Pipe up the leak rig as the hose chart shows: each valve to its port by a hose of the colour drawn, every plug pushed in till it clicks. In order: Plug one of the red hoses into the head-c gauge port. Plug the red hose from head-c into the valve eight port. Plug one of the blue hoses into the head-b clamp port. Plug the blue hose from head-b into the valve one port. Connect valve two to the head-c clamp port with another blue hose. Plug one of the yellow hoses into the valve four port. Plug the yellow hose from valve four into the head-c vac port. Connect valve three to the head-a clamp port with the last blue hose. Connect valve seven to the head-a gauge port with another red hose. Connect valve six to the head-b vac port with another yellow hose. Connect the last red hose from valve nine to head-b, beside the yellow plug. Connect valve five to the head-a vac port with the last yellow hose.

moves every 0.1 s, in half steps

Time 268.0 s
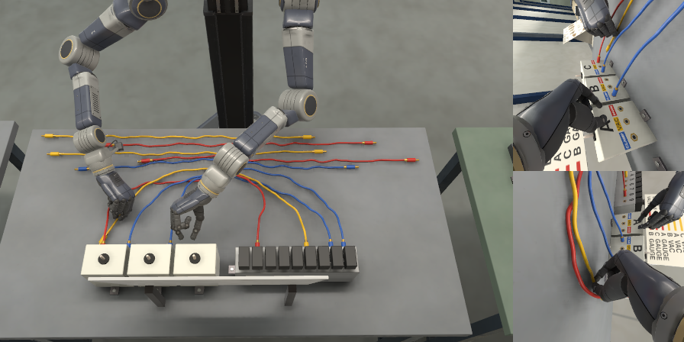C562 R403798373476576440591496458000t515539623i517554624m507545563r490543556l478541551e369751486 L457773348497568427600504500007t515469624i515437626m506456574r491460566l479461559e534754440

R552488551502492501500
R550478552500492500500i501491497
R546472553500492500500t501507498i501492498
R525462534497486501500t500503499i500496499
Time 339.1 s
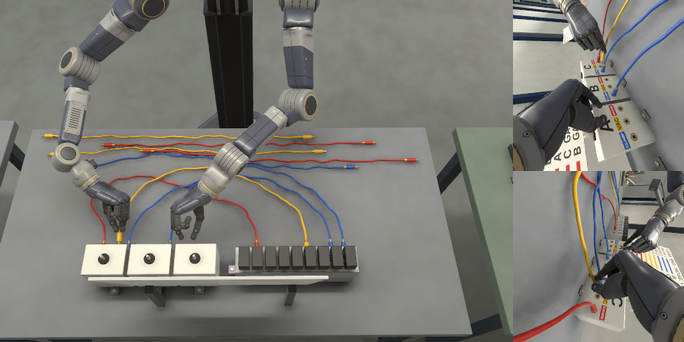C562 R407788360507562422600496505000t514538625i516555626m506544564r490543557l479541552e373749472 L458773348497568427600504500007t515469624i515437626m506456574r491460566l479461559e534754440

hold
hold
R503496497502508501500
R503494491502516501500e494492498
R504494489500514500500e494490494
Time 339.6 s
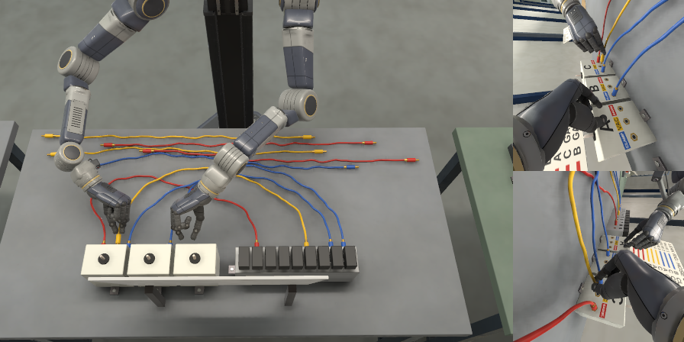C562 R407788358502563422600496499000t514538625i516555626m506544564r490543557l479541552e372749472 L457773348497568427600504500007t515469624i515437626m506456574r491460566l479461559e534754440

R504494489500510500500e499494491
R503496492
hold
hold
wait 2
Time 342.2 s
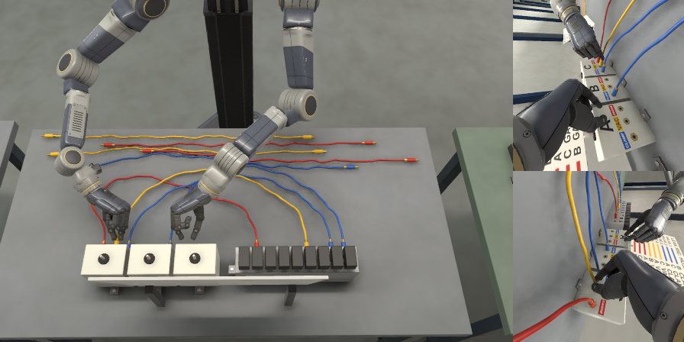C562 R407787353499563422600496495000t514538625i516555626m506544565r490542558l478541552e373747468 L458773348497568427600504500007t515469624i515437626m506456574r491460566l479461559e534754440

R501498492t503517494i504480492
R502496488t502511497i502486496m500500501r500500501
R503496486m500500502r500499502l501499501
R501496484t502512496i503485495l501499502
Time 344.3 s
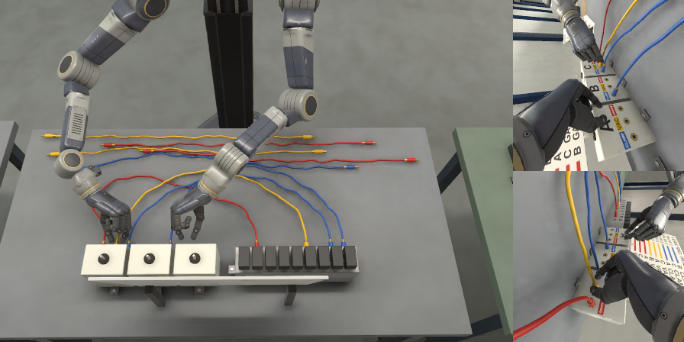C562 R407787351499563422600496495006t515531624i515562625m506543574r490540566l478539559e374747466 L458773348497568427600504500007t515469624i515437626m506456574r491460566l479461559e534754440

hold
R501492503i500499500
R501480503
R501466509e485478501
R503450518
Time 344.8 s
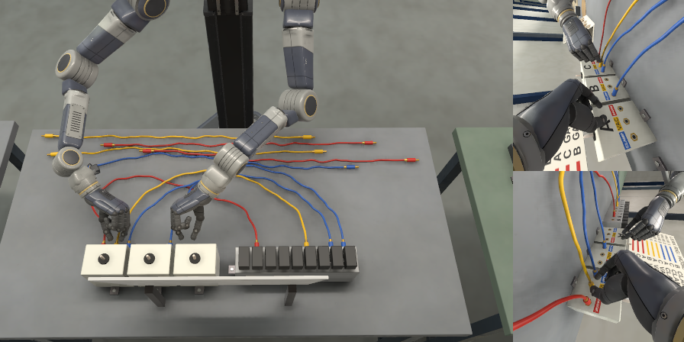C562 R407784351499563422600496495005t515532624i515561625m506543574r490540566l478539559e372745467 L457773348497568427600504500007t515469624i515437626m506456574r491460566l479461559e534754440

R503448524
R502458526
R501474522
R502488513
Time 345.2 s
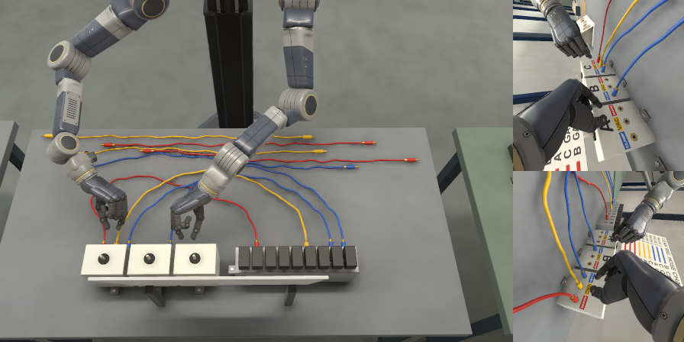C562 R407775356498563422600496495005t515532624i515561625m506543574r490540566l478539559e368742471 L458773348497568427600504500007t515469624i515437626m506456574r491460566l479461559e534754440

hold
hold
hold
R502498501e510516495
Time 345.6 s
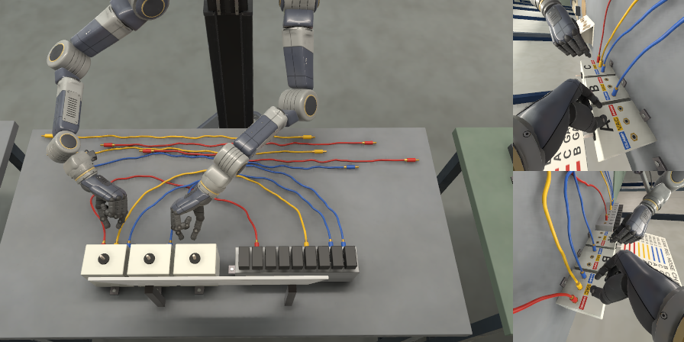C562 R407774357499563422600496495005t515532624i515561625m506543574r490540566l478539559e368742471 L458773348497568427600504500007t515469624i515437626m506456574r491460566l479461559e534754440

Re522534497
Re533544496
Re535544495
Re538542494
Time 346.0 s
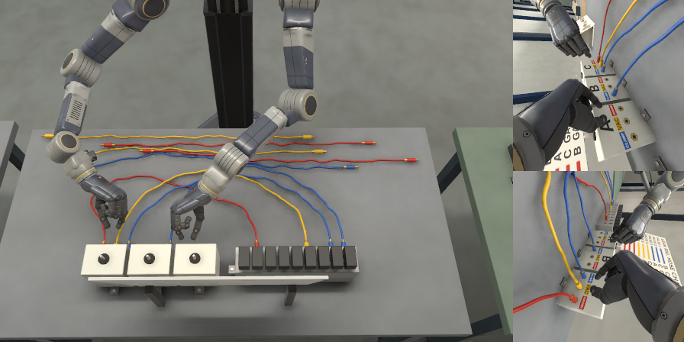C562 R407775357499563422600496495005t515532624i515561625m506543574r490540566l478539559e374750471 L458773348497568427600504500007t515469624i515437626m506456574r491460566l479461559e534754440

Re539540492
Re539536490
hold
hold
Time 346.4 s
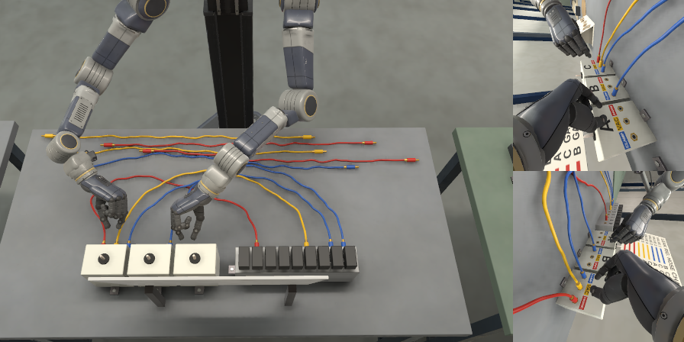C562 R407775357499563422600495495005t515532624i515561625m506543574r490540566l478539559e381757470 L458773348497568427600504500007t515469624i515437626m506456574r491460566l479461559e534755440

hold
R497498509500502500500 L512498508t500499500i500501500
R494498519500506500500 L525500515
R492500529500512500500 L544502525500498500500
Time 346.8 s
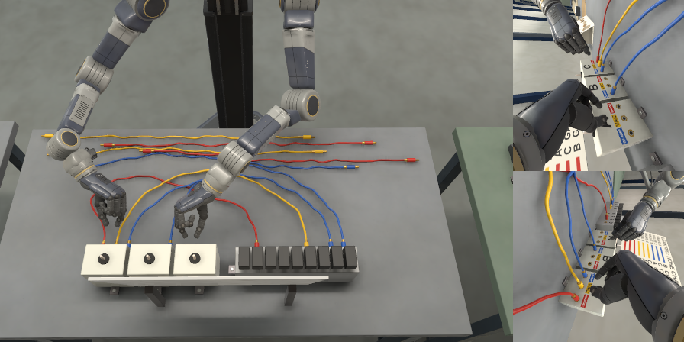C562 R406775359496563422600496492005t515532624i515561625m506543574r490540566l478539559e381758472 L461773350497568427600504500006t515468624i515438626m506456574r491460566l479461559e536756441

R489500534502518501500 L561502537500494500500
R488500536502526501500 L578504545500484500500
R487502538502530501500 L587506550500476500500
R488502536501530498500 L589506551500472500500
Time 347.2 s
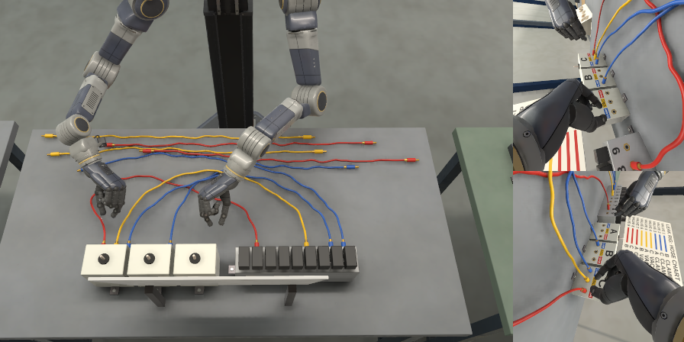C562 R402775366483564425597496475005t515532624i515561625m506543574r490540566l478539559e383764481 L476774358505568426599504510006t515468624i515438626m506456574r491460566l479461559e544766453

R489500532501530498500 L589506551500470500500
R490500530503530499500 L589506551502466501500
R490500530503530499500 L589506549503464499500
R488500530502530501500 L587506548501464498500
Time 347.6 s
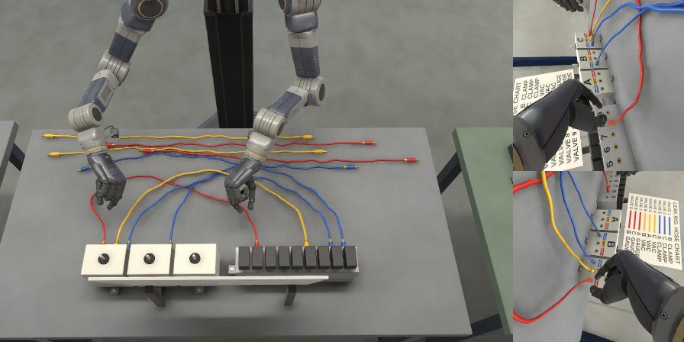C562 R399776373466565432587495451005t515532624i515561625m506543574r490540566l478539559e389770489 L498775370524568431593504537006t515468624i515438626m506456574r491460566l479461559e545775469

R489500528502530501500 L583506547501462498500
R491502528502530501500 L580506546500462500500
R491502528503530499500 L580506544500464500500
R488502530501532498500 L581504542501464498500
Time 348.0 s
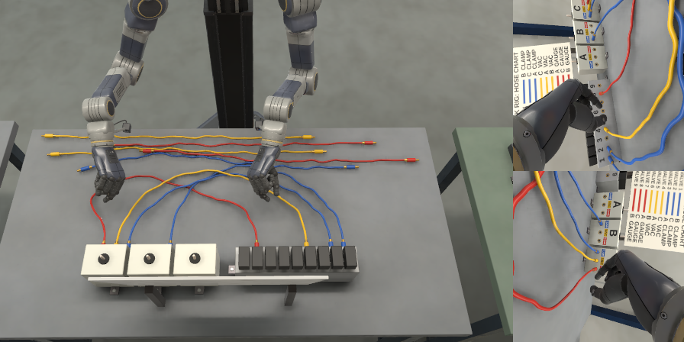C562 R396776380452566442574495433005t515532624i515561625m506543574r490540566l478539559e398775493 L516776380541568440580505560006t515468624i515438626m506456574r491460566l479461559e542780484

R486500529500532500500 L578506543501462498500
R487502532502530501500 L580508544500462500500
R487504532503530499500 L580508544500464500500
R485504533503530499500 L582510544501464498500
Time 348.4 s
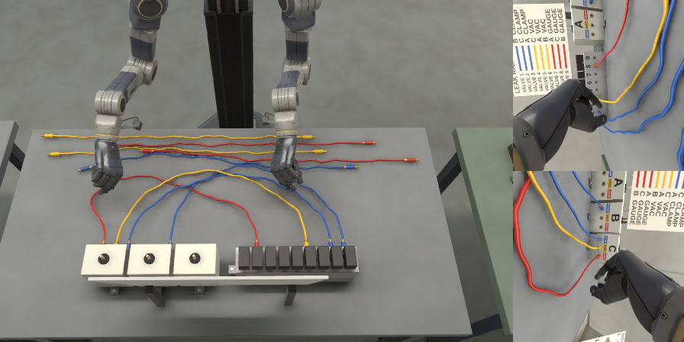C562 R392777387441567456556495418005t515532624i515561625m506543574r490540566l478539559e409779496 L534778389556568453560505580006t515468624i515438626m506456574r491460566l479461559e537781496

R484506537502530501500 L584514545501464498500
R478510546502526501500 L586518546502464501500
R473514554502520501500 L588518546500466500500
R468520565500512500500 L587522548500468500500
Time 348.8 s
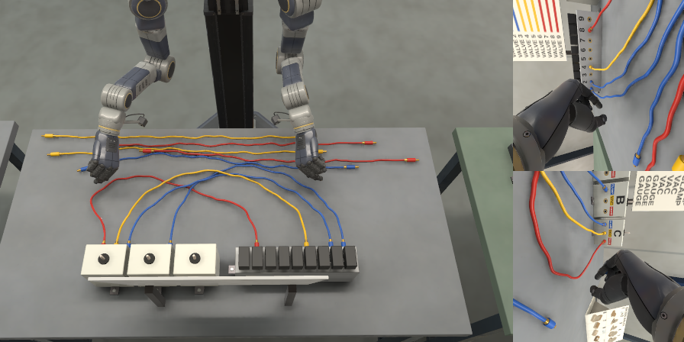C562 R387780396435568467542496409005t515532624i515561625m506543574r490540566l478539559e422781501 L550781398565568468541504591006t515468624i515438626m506456574r491460566l479461559e532781506

R466526571 L585524547500472500500
R468528565 L578524543501478498500
R473530554 L566522537501484498500
R481524538 L546516526500490500500
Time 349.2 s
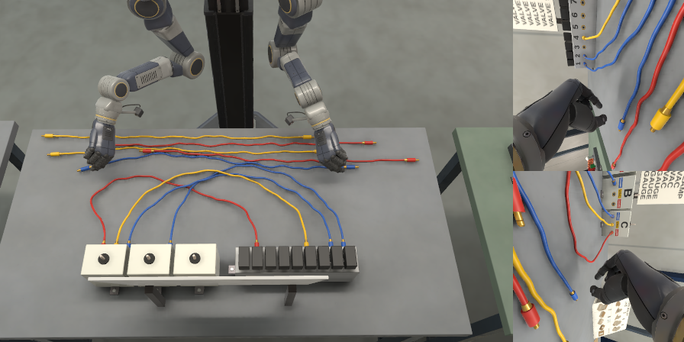C562 R380786410434568467541496409005t515532624i515561625m506543574r490540566l478539559e446779503 L569787409570568480523504597006t515468624i515438626m506456574r491460566l479461559e526780513

R488516523 L528510516
R494506513 L514504509
hold
hold
hold
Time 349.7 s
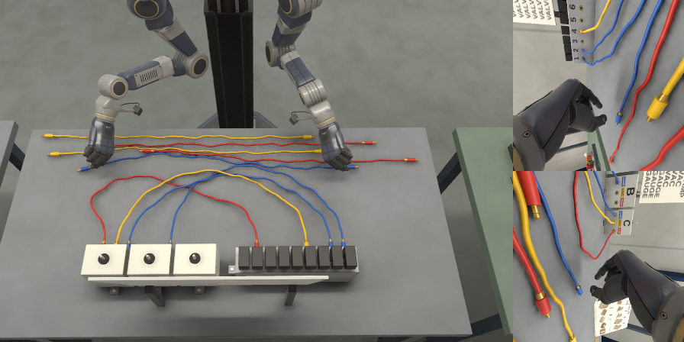C562 R379788412434568468541496409005t515532624i515561625m506543574r490540566l478539559e449779503 L571788410570568481523504597006t515468624i515438626m506456574r491460566l479461559e525779514

hold
hold
R499500502
R498500499 L498500499
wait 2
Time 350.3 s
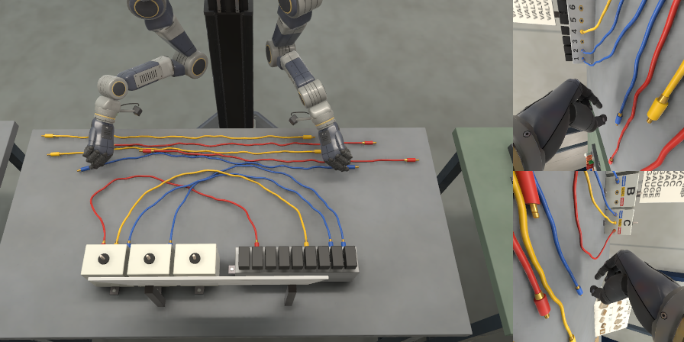C562 R379788412434568468541496409005t515532624i515561625m506543574r490540566l478539559e448779503 L571788410570568481523504597006t515468624i515438626m506456574r491460566l479461559e525779514

hold
R497508508500496500500 L498506506
R496518511500488500500 L494516511
R493528515501482498500 L491526514
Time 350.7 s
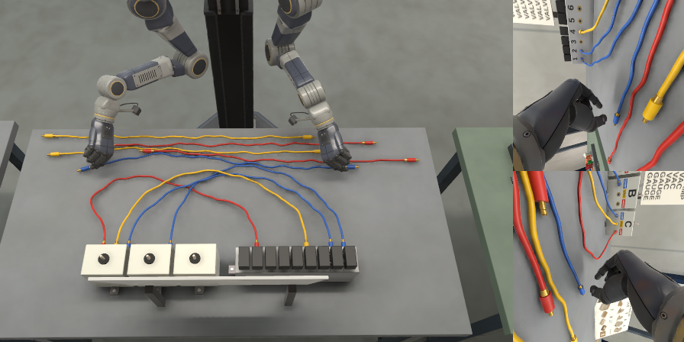C562 R378790413435568465544496410005t515532624i515561625m506543574r490540566l478539559e449779503 L571790411570569481523504597006t515468624i515438626m506456574r491460566l479461559e524779516

R492534516501480498500 L492532512501502498500e478490522
R494534513500486500500 L495534509
R498532506 L496532505
R499522502 L499522502
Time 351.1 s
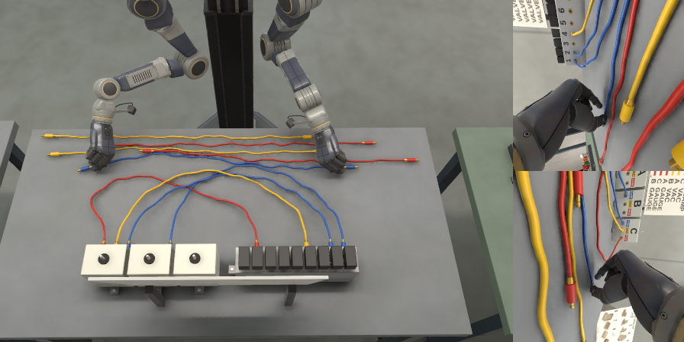C562 R377797415439568459553496415005t515532624i515561625m506543574r490540566l478539559e450778503 L569797412571568480524504597006t515468624i515438626m506456574r491460566l479461559e520777519

R501512503 L501514503
hold
Rt502500501 Lt502501500
hold
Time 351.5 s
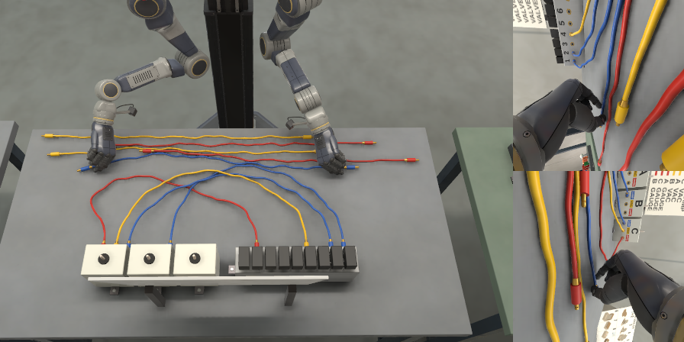C562 R377798415439568459553496415005t513532624i515562625m506543574r490540566l478539559e450778503 L569798412571568480524504597005t513467624i515438626m506456574r491460566l479461559e520777520

Rt503499501 Lt503501500i500501499
hold
Rt503504500i501496500 Lt503497501i501506500
Rt502505500i501495500 Lt502496500i501505500
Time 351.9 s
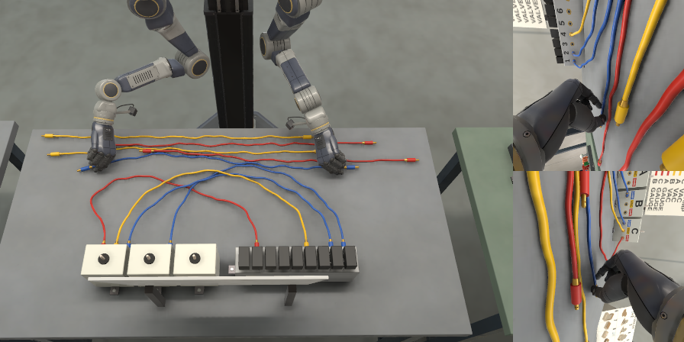C562 R377798415439568459553496415004t513533624i515562626m506543574r490540566l478539559e450778503 L569798412571568480524504597005t513467624i515438626m506456574r491460566l479461559e520777520

Ri501494500 Li501506500
R500504500t502506500i501493500 L501504503t502494500i501508500
R499502502t501505500i501492499 L501500503
R497500501t501505500i501491499 Lt501496500i501509498
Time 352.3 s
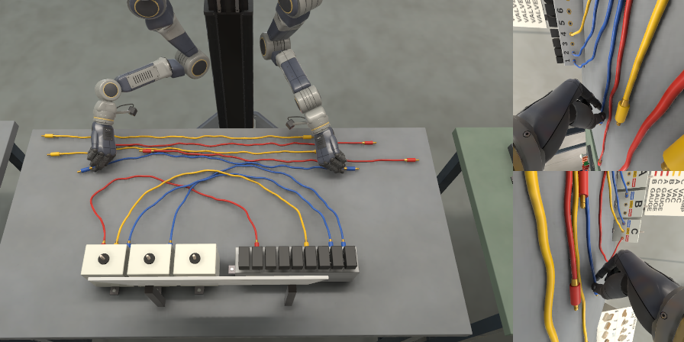C562 R377798415439568459553496415000t514539625i516558627m506543574r490540566l478539559e450778503 L569798412571568480524504597000t514462625i516443627m506456574r491460566l479461559e520777520

Rt501506500i502490498 Lt501494500i502510498
R499500502t501507500 L499500502
Rt501505499i501493498 Lt501494500i501504499
Rt502510496i502486496m500500499r500500499 Lt501492497i501511497
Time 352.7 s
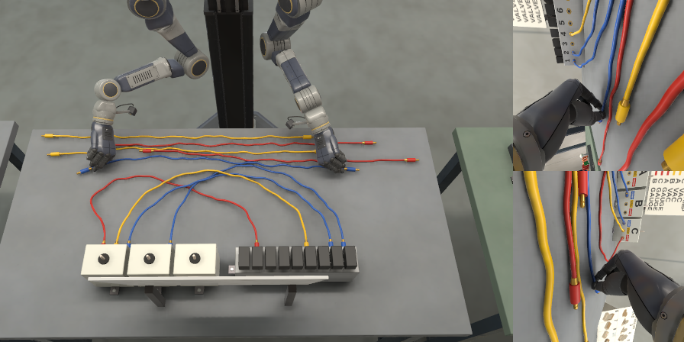C562 R377798415439568459553496415000t514539626i516556627m506543574r490540566l478539559e450778503 L569798412571568480524504597000t514460626i516443627m506456574r491460566l479461559e520777520

Rt502518494i503478492m500500497r500500497l501500497 Lt502486495i503518494m500500497r499500497l501499498
Rt503523492i504477491 L502500501t503481492i504523491
Rm500500497r500500497 Lm500500497r500500497l501499497
Rm500500497r500500497l501500498 Lm500500497r500500497
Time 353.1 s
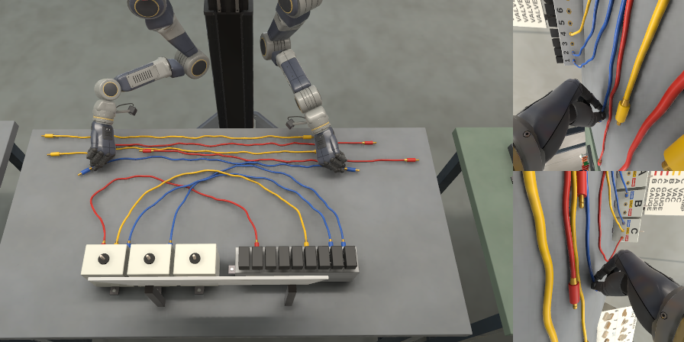C562 R377797415439568459553496415000t515540626i518556627m506543571r490540563l479539556e450778503 L569798412571568480524504597000t514461625i516445627m506456571r490460563l479460557e520777520

Rm500500497r500500497l500500498 Lt502483494i503519493m500500497l500500498
Rm500500497r500500497l500500498 Lt502481493i503520492m500500497r500500497l500500498
Rm500500497r500500497l500500498 Li504521492m500500497l500500498
Rm500500497l500501498 Lm500500497r500499497l500499498
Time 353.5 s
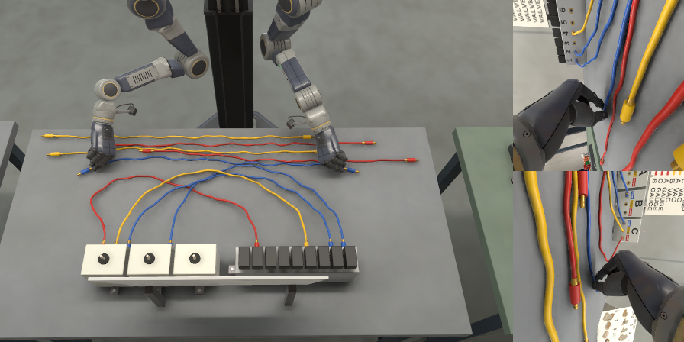C562 R377798415439568459553496415000t514540626i516556627m506543567r490540559l479539554e450778503 L569797412571568480524504597000t517462626i520445627m506456567r490460559l479460554e520777519

Rm500500497r500501497l500501498 Lt498480492m500500497l500499498
Rm500500497 Lt502481493m500500497r500499498l500499498
Rm500501498l500501499 Lt502484495i503517494r500499498l500499498
Rr499501499l500501499 Lm500499498
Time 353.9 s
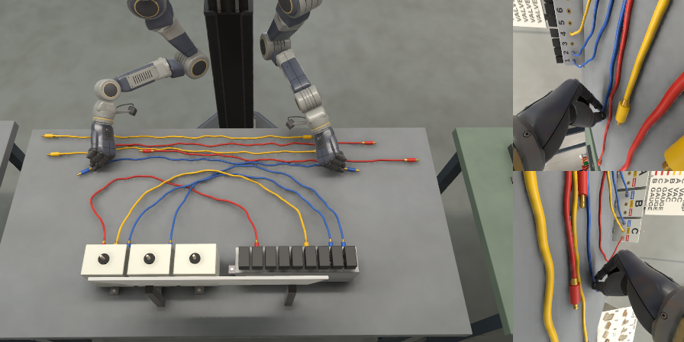C562 R377798415439568459553496415000t514540626i516556627m506544564r490541557l478541552e450778503 L569798412571568480524504597000t514462625i516445627m506456564r490458557l478459552e520777520

Rm500501499 Lt502486495i503515495
Rr499502499l500501499 Lt501488496i502513496r499499499
R504498499500498500500 L503498497i502514496
R512494496500496500500 L506494489500504500500t501485495i502515495
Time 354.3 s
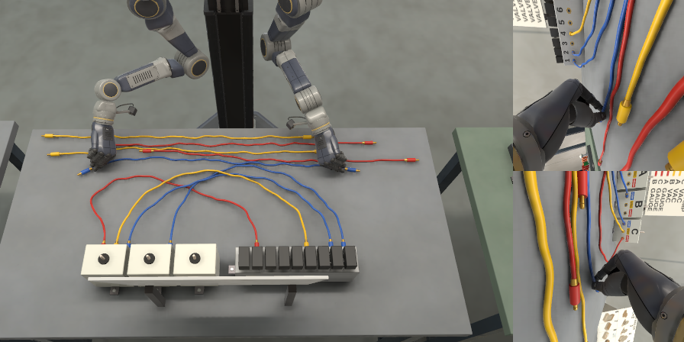C562 R378798415439568459553496415000t514540626i516556627m506545563r490542556l478542551e450778503 L570798412571568480524504597000t514463625i516446626m506455563r490457556l478458551e520777519

R529486489499490502500t502519494i503478492 L515486473499510497500t501487496i502512496
R548482482499484504500t502514496i503483494e512496502 L527482456499514496500t501488496m500500501r500500501
R567482476497478503500t501512496i501484495l501500501e517494506 L541482440499518497500l501500501
R579486472497478501500i498485495m500500501r500500501e515494511 L550484426499520497500
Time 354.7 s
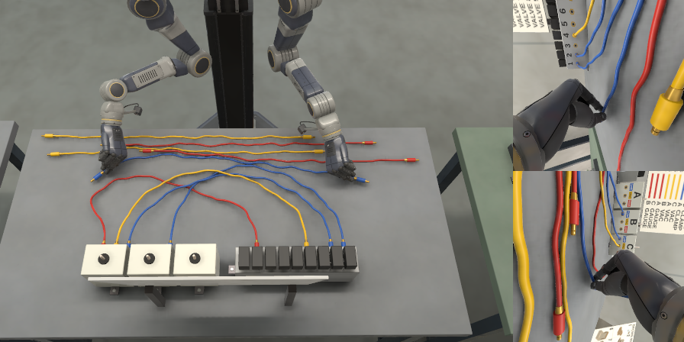C562 R390794410444567450564497423000t515540626i518556627m506545563r490543556l478542551e452777504 L576794400569566472535503594000t515464626i516447626m506455563r490458557l478458551e527780510

R588490470497476501500l501499501e512494515 L553488423499522497500t501486496
R590492471498474499500e506496515 L551490424498526499500t501484495i502512496
R587492472498470499500m500500501e491502509 L544490430498530499500t502483495i503514495r500500499l500500499
R581492472500466500500e473508504 L532490441498534499500t502481494i503516494m500500499
